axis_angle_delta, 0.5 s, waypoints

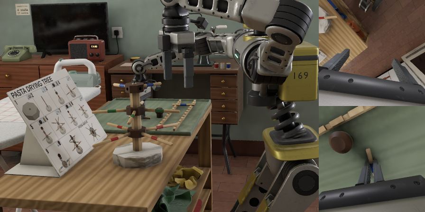R 456 -494 818, 0 0 -100, 36 93 0, 9. L 300 345 1135, 0 0 -100, -42 91 0, 110. Base. Camera 301 1658 1391, 4 -97 -24, -100 -3 -4

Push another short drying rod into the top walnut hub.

right position: 0.2 2.7 6.5; rotation: -0.26 -0.25 0.93 3.1; gripper: 0.0
base: 0.0 0.0 0.0
